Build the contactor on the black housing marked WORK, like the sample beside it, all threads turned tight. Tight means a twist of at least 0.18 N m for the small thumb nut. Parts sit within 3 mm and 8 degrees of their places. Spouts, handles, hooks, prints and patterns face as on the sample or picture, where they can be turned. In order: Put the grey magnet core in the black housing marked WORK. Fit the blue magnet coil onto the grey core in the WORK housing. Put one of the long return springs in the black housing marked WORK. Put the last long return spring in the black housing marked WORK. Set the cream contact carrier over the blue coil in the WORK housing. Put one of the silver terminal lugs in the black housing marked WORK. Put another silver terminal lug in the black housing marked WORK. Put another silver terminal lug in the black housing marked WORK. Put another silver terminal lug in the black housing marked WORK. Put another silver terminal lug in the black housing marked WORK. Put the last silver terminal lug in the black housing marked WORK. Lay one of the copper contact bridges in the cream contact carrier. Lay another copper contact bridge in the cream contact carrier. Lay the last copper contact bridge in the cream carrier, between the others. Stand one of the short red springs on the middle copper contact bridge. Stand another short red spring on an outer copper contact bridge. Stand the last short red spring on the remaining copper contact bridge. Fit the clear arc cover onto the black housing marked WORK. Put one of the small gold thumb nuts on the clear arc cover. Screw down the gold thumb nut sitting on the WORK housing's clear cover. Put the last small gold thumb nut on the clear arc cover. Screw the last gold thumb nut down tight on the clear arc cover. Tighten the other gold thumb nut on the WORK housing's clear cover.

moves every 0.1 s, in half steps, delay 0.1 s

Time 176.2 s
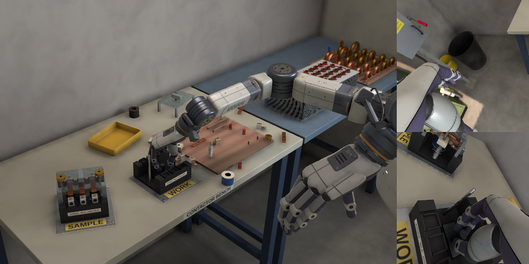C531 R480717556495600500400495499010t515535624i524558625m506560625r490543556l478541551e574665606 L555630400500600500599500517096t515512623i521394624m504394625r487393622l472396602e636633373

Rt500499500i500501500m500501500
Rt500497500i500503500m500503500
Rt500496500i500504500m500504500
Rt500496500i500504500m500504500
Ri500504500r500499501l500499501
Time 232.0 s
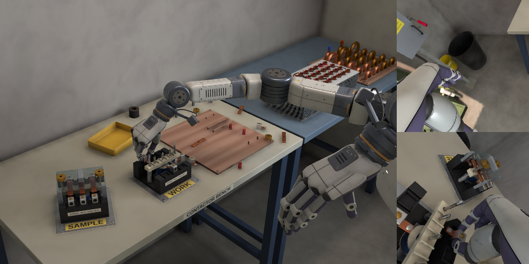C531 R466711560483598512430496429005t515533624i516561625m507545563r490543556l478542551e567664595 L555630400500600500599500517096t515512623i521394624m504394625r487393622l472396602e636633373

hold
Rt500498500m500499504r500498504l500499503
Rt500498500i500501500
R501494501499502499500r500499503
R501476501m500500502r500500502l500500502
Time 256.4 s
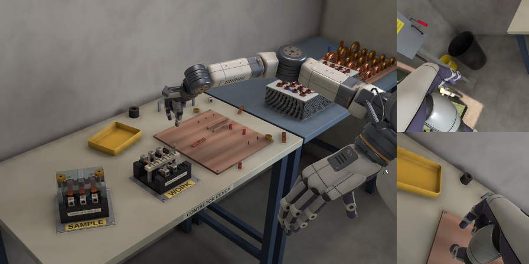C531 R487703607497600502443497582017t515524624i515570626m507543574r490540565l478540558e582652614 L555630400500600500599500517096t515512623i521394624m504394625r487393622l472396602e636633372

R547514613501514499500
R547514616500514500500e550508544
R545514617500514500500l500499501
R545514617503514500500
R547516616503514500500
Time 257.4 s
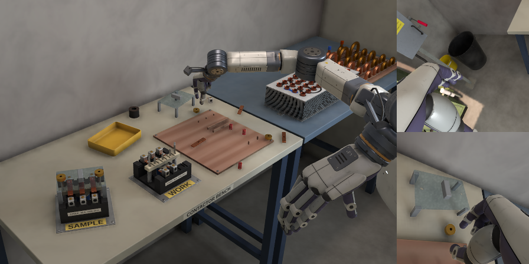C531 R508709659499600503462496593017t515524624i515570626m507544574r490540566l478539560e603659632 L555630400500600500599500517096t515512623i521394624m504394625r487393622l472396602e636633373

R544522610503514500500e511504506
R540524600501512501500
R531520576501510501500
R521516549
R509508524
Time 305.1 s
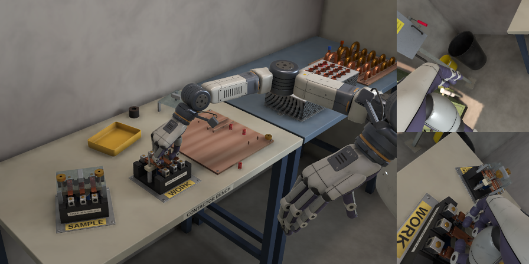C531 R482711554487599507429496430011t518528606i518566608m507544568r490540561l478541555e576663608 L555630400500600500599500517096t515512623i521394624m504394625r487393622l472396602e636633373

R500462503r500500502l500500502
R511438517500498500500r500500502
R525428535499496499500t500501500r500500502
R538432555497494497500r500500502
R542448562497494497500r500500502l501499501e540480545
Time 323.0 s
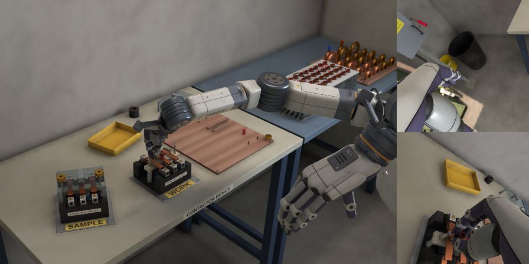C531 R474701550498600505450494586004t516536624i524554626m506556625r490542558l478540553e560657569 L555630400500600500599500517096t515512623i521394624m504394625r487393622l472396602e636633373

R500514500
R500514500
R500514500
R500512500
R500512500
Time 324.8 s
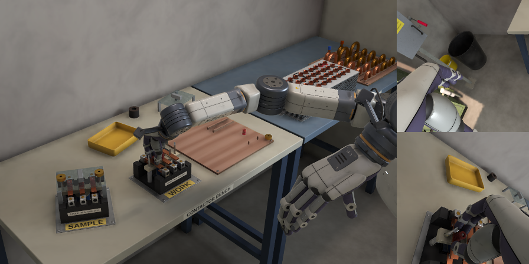C531 R474706550497600505450494586019t515529624i524563626m506563626r490541561l479540554e560659569 L555630400500600500599500517096t515512623i521394624m504394625r487393622l472396602e636633373

R500478500r500500502
R506456506t500497500i500503500m501503500r500500502l500500502e503472509
R526436525r500500502e512458544
R550434549i500502500l500500501
R575454572l500500501
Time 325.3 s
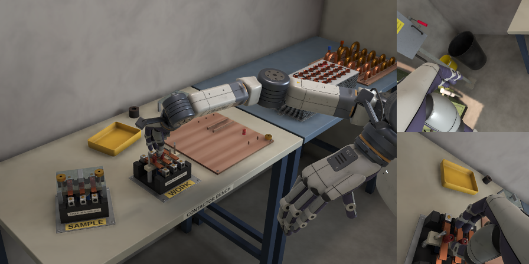C531 R477697553497600505450494586023t515528624i524566626m507566626r490541565l479538558e561655572 L555630400500600500599500517096t515512623i521394624m504394625r487393622l472396602e636633373

R586478584
R591500590l500501501
R593510588e564504622
R591516587e568510612
R591520587e574512604
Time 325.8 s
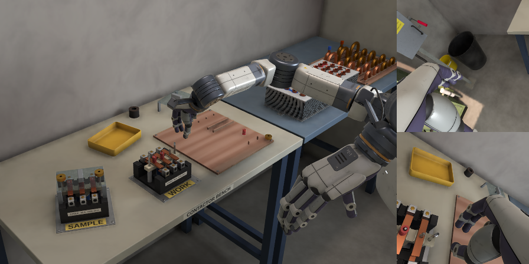C531 R497694573497600505450494586024t515527624i524566626m507566626r490541566l479539559e572652601 L555630400500600500599500517096t515512623i521394624m504394625r487393622l472396602e636633373

R591526587e581516597
R591528587
R589530584
R587532585
R587536585
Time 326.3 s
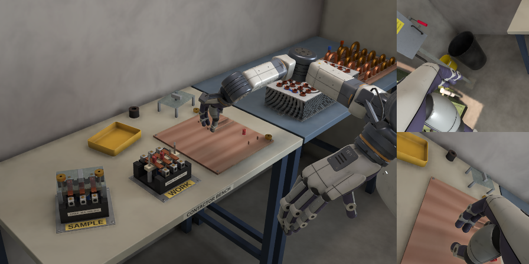C531 R519700593497600505450494586024t515527624i524566626m507566626r490541566l479539559e592657624 L555630400500600500599500517096t515512623i521394624m504394625r487393622l472396602e636633373

R586536584
R589538584
R587540583
R586542581
R577542575
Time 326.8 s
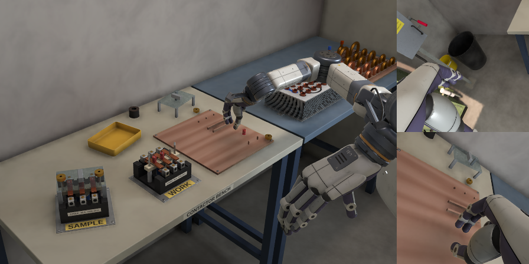C531 R539709613497600505450494586024t515527624i524566626m507566626r490541566l479539559e618664638 L555630400500600500599500517096t515512623i521394624m504394625r487393622l472396602e636633373

R560536557
R537528536
R518516516
R506506506
hold
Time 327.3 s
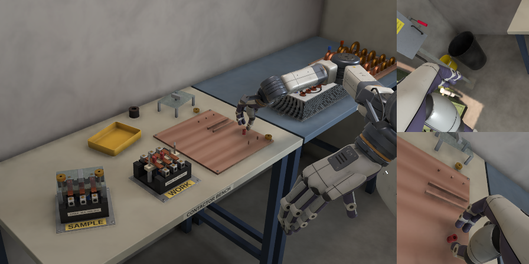C531 R550716624497600505450494586024t515527624i524566626m507566626r490541566l479539559e636668642 L555630400500600500599500517096t515512623i521394624m504394625r487393622l472396602e636633373

hold
R499516501t500502500i500499500m500498500
R497530503t501506499i500496499m499496499r500500499l500500499
R497538503497500500500t500501500i500499500m500499500r500499500l500500501
R499530501t500504499i500497499m500498499l501500500
R500520500t500498500i500501500m501500500r500500501l500500501
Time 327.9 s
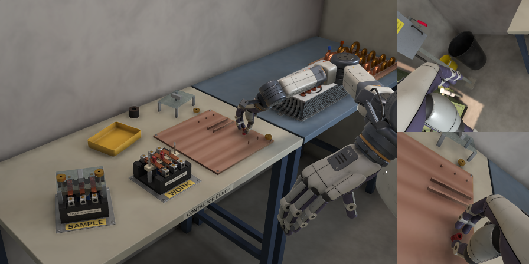C531 R550721624497600504450495586018t515531624i524564625m506564625r490540565l479539559e636667642 L555630400500600500599500517096t515512623i521394624m504394625r487393622l472396602e636633373

Rt500503499i500498499m500498499r500500499l500500499
Rt500504499i500498500m500497499r500500497l500500497
Rt500502501i500497501m499496501r500500501l501500500
Rt500501501m500497501l500500501
Rt500501501i500496500m500496501r500500502l500500502
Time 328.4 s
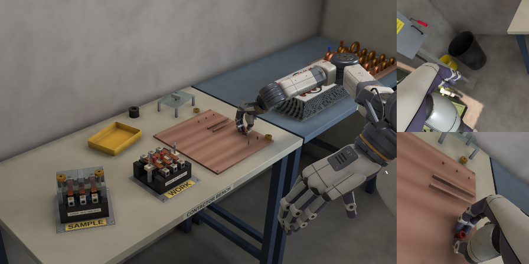C531 R550723624497600504450495586012t515534623i524561625m506561625r490540564l479539558e636667642 L555630400500600500599500517096t515512623i521394624m504394625r487393622l472396602e636633373

Rt500504500i500494500m500495500
Rt500504500i500494500m500494500
Rt499500500i500494500m500499500
Rt500502499i500498499m500498499
R500500500t500507498i499498499m500497498r500500498l500500499
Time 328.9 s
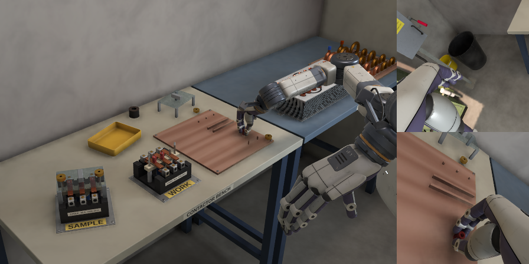C531 R550723624497600504450495586006t515534625i524554626m507556626r490540566l479539560e636667642 L555630400500600500599500517096t515512623i521394624m504394625r487393622l472396602e636633373

R499498499t501508498r500500497l500500497
R496482496t500506499
R488466487r500500497l501500497
R464452465l501501498
R439446442r500501498
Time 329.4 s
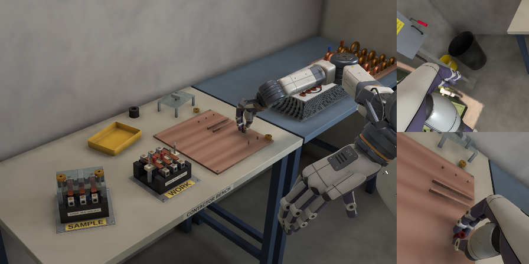C531 R549720623497600504450495586005t515536625i524555626m507556626r490540563l479539557e635667642 L555630400500600500599500517096t515512623i521394624m504394625r487393622l472396602e636633373

R421446426
R417448422e383470465 Le501500499
R416450420
R417448422501500501500
R417452419
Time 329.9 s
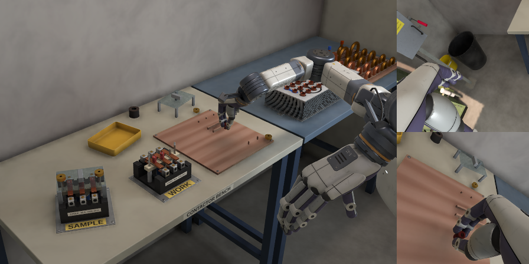C531 R532707607497600504450495586005t515536625i524555626m507556626r491541561l479540555e611662636 L555630400500600500599500517096t515512623i521394624m504394625r487393622l472396602e636633373

R417452419
R417454419
R416454420e411466422
R414456419e416466415
R413454417e420470408
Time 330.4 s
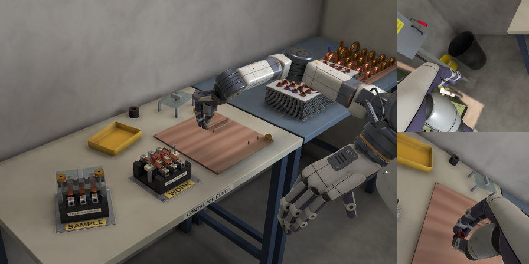C531 R512696588497600504450495586005t515536625i524555626m507556626r491541561l479540555e587655620 L555630400500600500599500517096t515512623i521394624m504394625r487393622l472396602e636633373

R414458416e426476402
R416462417t500506498r499501499l500500499e435476397
R418470420r499501498e442478393
R425484428t500507498i500497499m499496499l500500499
R449526452m499496498l500500499
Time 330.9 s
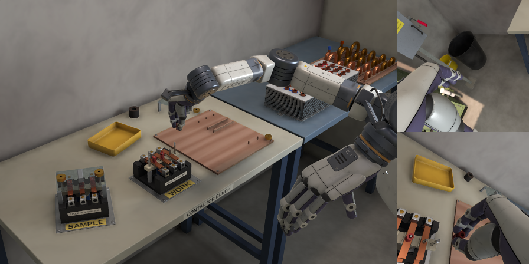C531 R491686568498600504450495586005t515536625i524555626m507556626r490541560l479540555e570648596 L555630400500600500599500517096t515512623i521394624m504394625r487393622l472396602e636633373

R476566481r500501499
R496578501
R501562504t500504498i499498499m500497499
R501532501
Rr500499501
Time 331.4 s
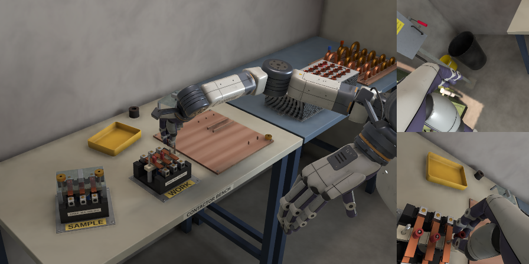C531 R485698562497600504450495586004t515536624i524555626m506556626r490542559l478540554e566654588 L555630400500600500599500517096t515512623i521394624m504394625r487393622l472396602e636633373

Rt500505499l500500501
hold
hold
R501502501501500499500
R503506500506500497500
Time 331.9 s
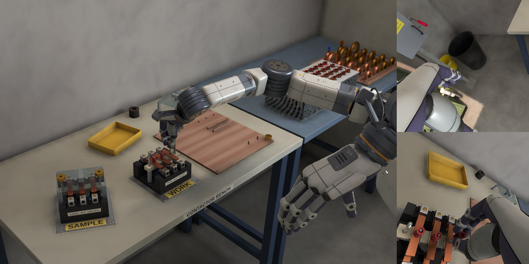C531 R485699562497600504450495586005t515536624i524555625m506556626r490541560l478540554e566655589 L555630400500600500599500517096t515512623i521394624m504394625r487393622l472396602e636633373

R504510499509500497500
R501514499
R500514500503500500500
R500514500
R500512500
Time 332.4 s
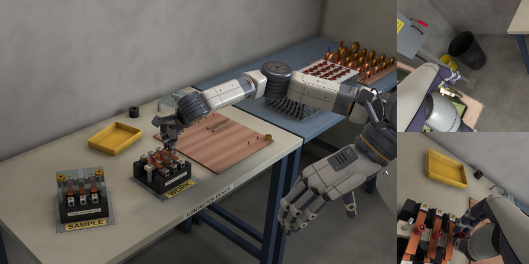C531 R485702562498600508450492586005t515536624i524555625m506556626r490541560l478540554e565656588 L555630400500600500599500517096t515512623i521394624m504394625r487393622l472396602e636633373

R500514500
R500514500
R500514500e500500500
R500512500
R500510500
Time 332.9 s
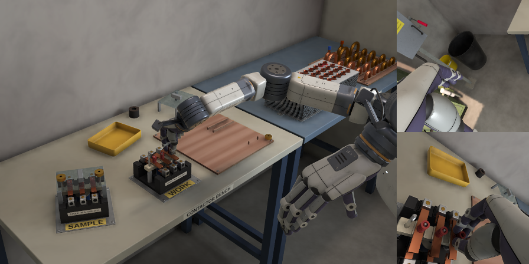C531 R485705562498600508450492586005t515536624i524555625m506556626r490541560l478540554e565657588 L555630400500600500599500517096t515512623i521394624m504394625r487393622l472396602e636633373

hold
hold
hold
Rt500502499i500499499m500499499
Rt500501500i500499500m500499500
Rt500498500i500502500m500502500
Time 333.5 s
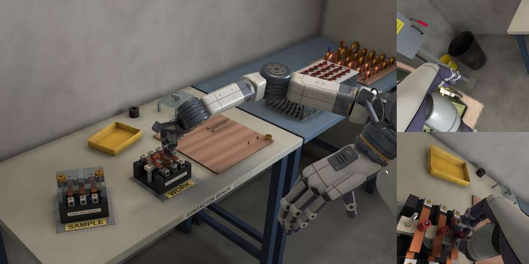C531 R485706562498600508450492586005t515535624i524555625m506556626r490541560l478540554e565657588 L555630400500600500599500517096t515512623i521394624m504394625r487393622l472396602e636633373

Rt500496500i500504500m500504500
Rt500494500i500508500m500508500r500500502l500500501
Rm500506500r500499503l500500502
Rt500499500r500499504
Ri500501500r500499503l500500502
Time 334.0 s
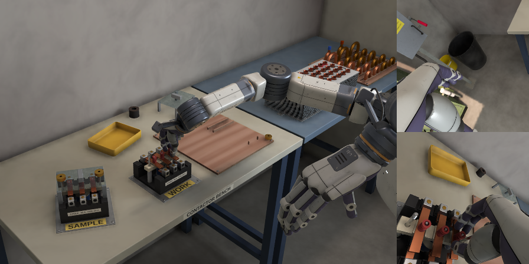C531 R485706562498600508450492586018t515530624i524562625m506563626r490541562l478540555e565657588 L555630400500600500599500517096t515512623i521394624m504394625r487393622l472396602e636633373

R500490500r500500502
R500472500m500499500r500500502l501500502
R501446510501506504500
R502424531504514510500
R503424558507520516500l500499501
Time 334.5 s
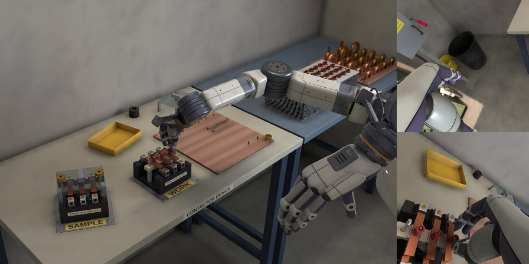C531 R485699563497600509452491587017t515531624i524563625m506563626r490540566l479540558e565655588 L555630400500600500599500517096t515512623i521394624m504394625r487393622l472396602e636633373

R504444582508522517500e519478537
R504474585507520516500e520490541
R501500565505514511500e518496533
R501512535504508507500
R500510514
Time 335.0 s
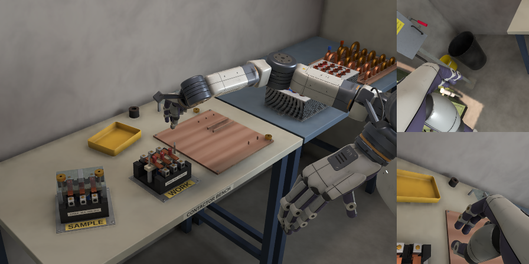C531 R486691580487598515467481592017t515531624i524563625m506563626r490540566l478539559e569651595 L555630400500600500599500517096t515512623i521394624m504394625r487393622l472396602e636633372

hold
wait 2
R500500500
Rt499495501i499506502m500497497
Rt499483503i498520503m499486485
Rt499468501i495533501m499482468
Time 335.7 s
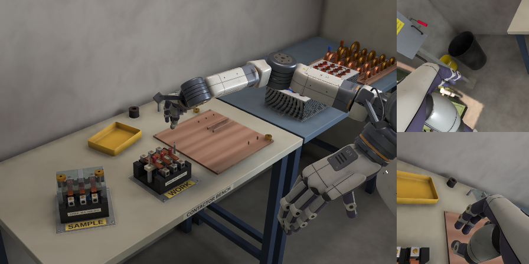C531 R486691581486598516468480593018t515530625i524564626m506562625r490540566l478539559e570651596 L555630400500600500599500517096t515512623i521394624m504394625r487393622l472396602e636633373

Rt501464498i496534497m500486458
Rt501473496i494523495m501494468
Ri495510497m501499485
Rm501499494
Rm500501496
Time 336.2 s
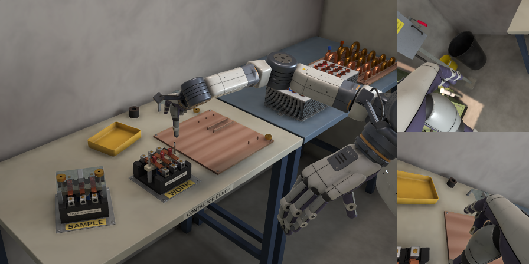C531 R486691581486598516468480593070t515489623i517605624m506543578r490540566l478539559e570651596 L555630400500600500599500517096t515512623i521394624m504394625r487393622l472396602e636633373

Ri500501500
R500498508500502503500t500515501i500485501
R501496524501506504500t500516502i500487502
R502496548503514511500t500514501i500487501
R502500578504522518500t500511500i500489500
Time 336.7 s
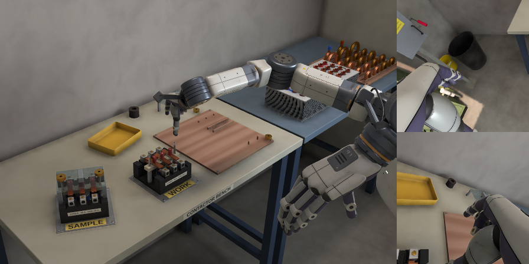C531 R486691582485597517469480593054t515499625i515593626m506544574r490540566l478539559e570651597 L555630400500600500599500517096t515512623i521394624m504394625r487393622l472396602e636633373

R503508599507526524500t500510500i500489500
R504514612506530527500t500511500i500490500
R504518615505530528500t500510500i500489500e529516545
R503518613504530530500t500509500i500488500e526512539
R504518615504528530500t500509500i500494500
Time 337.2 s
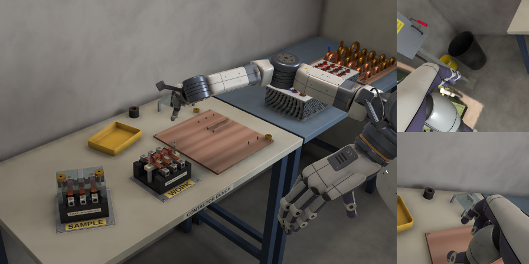C531 R486692602473593524491473596033t515513625i515580626m506544574r490540566l478539559e575655606 L555630400500600500599500517096t515512623i521394624m504394625r487393622l472396602e636633373

R504520612502528531500t500508500i500494500
R504522612501528530500t500502499i500493499m500500499r500500499l501500500
R503524613499526531500t500503500i500497500m501500500r500500501
R504524612499526531500t500504499i500495499r500500499e518516522
R504524612499524534500t500502500i500501500m500500501r500500501
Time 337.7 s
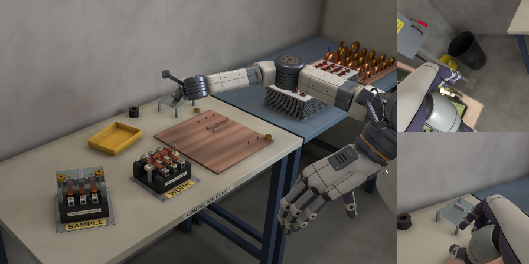C531 R486697630458584534521473594017t515524624i515567625m506544574r490540566l479539559e581660614 L555630400500600500599500517096t515512623i521394624m504394625r487393622l472396602e636633373

R503524610498524535500
R504528612496524534500
R503530610496522534500
R503530605495520532500
R504528591495518530500
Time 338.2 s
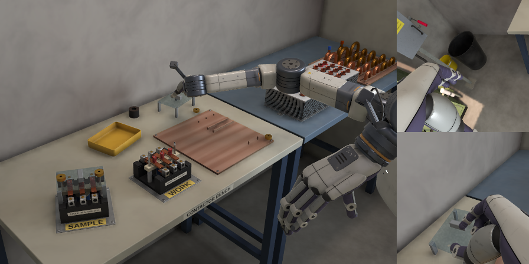C531 R486703660443570543547486587015t515526624i516568625m506544575r490540566l479539559e584665618 L555630400500600500599500517096t515512623i521394624m504394625r487393622l472396602e636633373

R501524565497514523500
R501518535498508513500
R500508514
R501502504500500503500
hold
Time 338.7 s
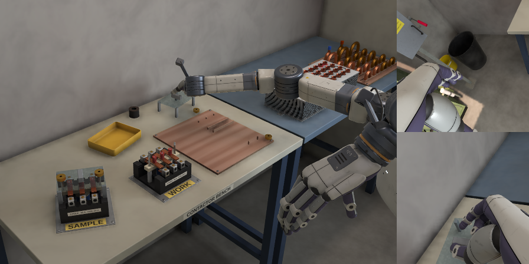C531 R487708674437562547557496582015t515526624i516568625m506544575r490540567l479539559e583670616 L555630400500600500599500517096t515512623i521394624m504394625r487393622l472396602e636633373

R500500500
Rt500504500i500496500
R500512500t500504499i500496499m500500499r500500499
R501526501499500499500t499503500i499497500e496506496
R501534501t500504499i500496499e493504493
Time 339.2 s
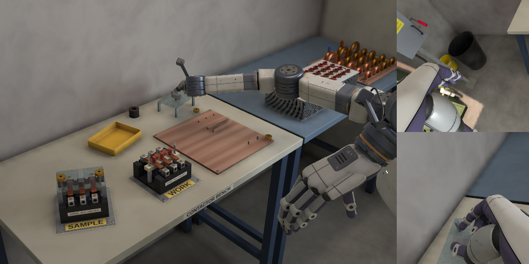C531 R487708674436561547557497582012t516528624i516566625m506544575r490540566l479539559e583670617 L555630400500600500599500517096t515512623i521394624m504394625r487393622l472396602e636633373

R501532501t500501501i500499501e494506494
R501520499t500504499i500496499
Rt500499500i500501500m500500501
Rt500499500
Rt500502501i500498501
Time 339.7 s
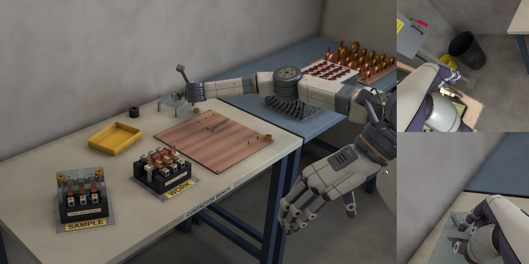C531 R487714674436562546557497582005t515532624i515561625m506544574r490540566l479539559e582671616 L555630400500600500599500517096t515512623i521394624m504394625r487393622l472396602e636633373

Ri500497501
Rt500504500i500496500
Rt500506500i501494500
Rt500504499i501495499
Rt501510497i502489497m500500497r500501498l500500499
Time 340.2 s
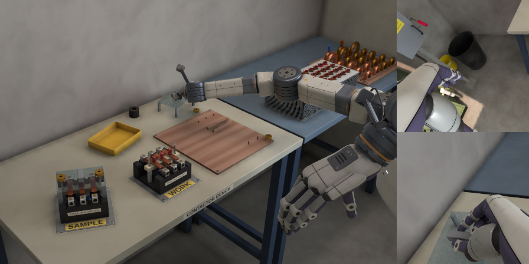C531 R487714674436562546557497582003t515534625i516560626m506544575r490540566l479539559e582671616 L555630400500600500599500517096t515512623i521394624m504394625r487393622l472396602e636633373

Rt501516494i502484493r500500497l500500497
Rt502518493i503483493m500500497r500500497
R500498500t501519493i503482493m500500497r500500497l501500497
R500488500m500500497r500500497
R500478500t502518494m500500497r500500497l501501498
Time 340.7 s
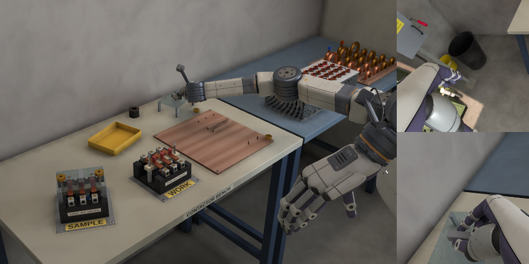C531 R487714674436562546557497582001t515535624i516558626m506544570r490540562l479539556e582671616 L555630400500600500599500517096t515512623i521394624m504394625r487393622l472396602e636633373

R500484500m500500497r500500497l500500498
R499496501
R499504501m500500497r500501497l500500498
hold
Rm500500497l500501498
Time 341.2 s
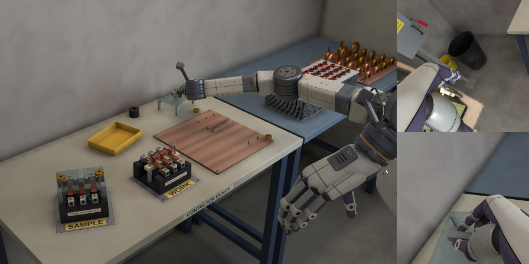C531 R487712675436562546557497582001t515535624i516558626m507544567r490540558l479540553e582671616 L555630400500600500599500517096t515512623i521394624m504394625r487393622l472396602e636633373

hold
Rm500501498r499501499l500501499
R501502499500502500500
R501506499499506501500
R500508497499506501500m500500499r500502499l500501500
R500510497
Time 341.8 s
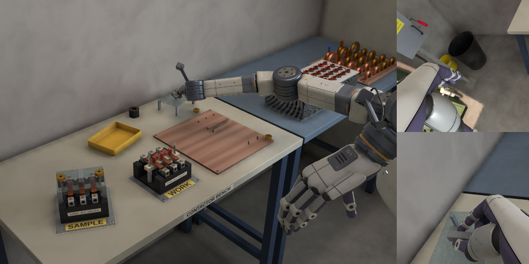C531 R487713675437562547559498581002t515535624i516558626m507545563r490542556l478541551e582671615 L555630400500600500599500517096t515512623i521394624m504394625r487393622l472396602e636633373

hold
R501504501
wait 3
Rt502510497i502490497
Rt500501500i500499500
Rt500498500i500502500
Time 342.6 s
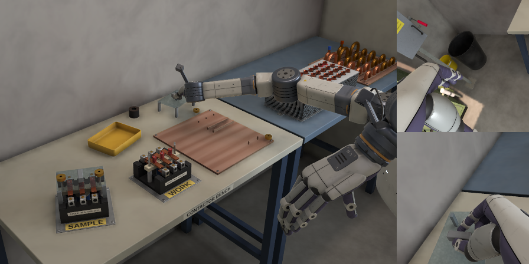C531 R487714674437562548559498580002t515535624i516559626m507545563r490543556l478542551e581672614 L555630400500600500599500517096t515512623i521394624m504394625r487393622l472396602e636633373

Rt500496500i499504500
Rt500494499i499506499m500500502r500499502l500499501
Rt500495500m500499505r500498504l501498503
Rt500498500i500502500m500497506r500497505l501498506
Rm500500505r500499506l500499504
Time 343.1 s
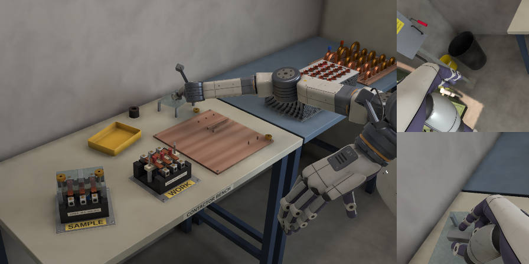C531 R487714674437562548559498580011t515528624i515565625m507544566r490542558l478540553e581672614 L555630400500600500599500517096t515512623i521394624m504394625r487393622l472396602e636633373

R500496500i500499500m500501504
R500484500m499501504r500501503l500500502
R500470500m499500502r500500502
R500454500500498500500m500500502r500500502
R500460500501496499500t500497500i500503500m500500502l501500501
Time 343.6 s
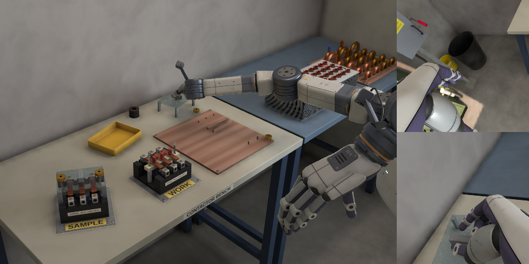C531 R487711675437562548559498581011t515529624i515565625m506544572r490541564l478540558e582671615 L555630400500600500599500517096t515512623i521394624m504394625r487393622l472396602e636633373

R500482500r500499501l501500501
R499506501m500500502r500499501
R499510501501498501500l500499501
hold
hold
